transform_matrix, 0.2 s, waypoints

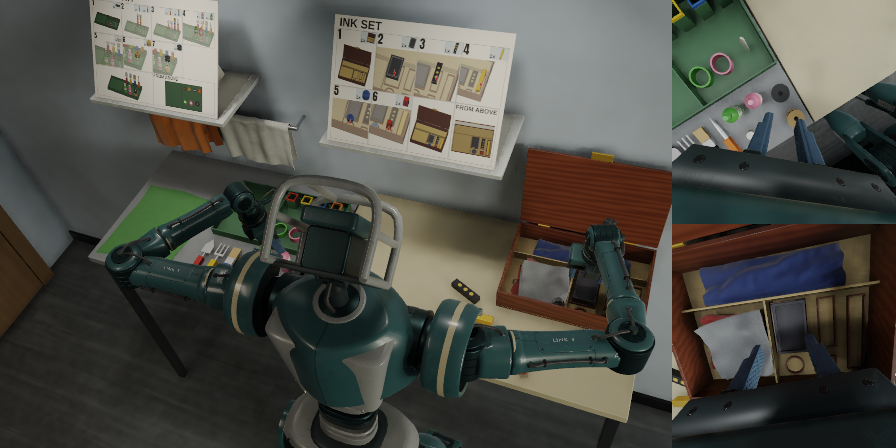R 508 -411 93, 20 9 -98, 9 -99 -7, 58. L 316 347 181, 14 -21 -97, -70 -71 5, 31. Base. Camera -568 -419 1512, 56 36 -75, 39 -91 -15
right matrix: 0.975 0.092 0.203 0.508 0.075 -0.993 0.086 -0.411 0.209 -0.069 -0.975 0.093; gripper: 0.058
left matrix: 0.697 -0.703 0.139 0.316 -0.673 -0.709 -0.211 0.347 0.247 0.053 -0.968 0.181; gripper: 0.031
base: 0.000 0.000 0.000

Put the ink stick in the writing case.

right matrix: 0.971 0.160 0.180 0.502 0.147 -0.986 0.081 -0.387 0.191 -0.052 -0.980 0.099; gripper: 0.056
left matrix: 0.697 -0.703 0.139 0.316 -0.673 -0.709 -0.211 0.347 0.247 0.054 -0.968 0.181
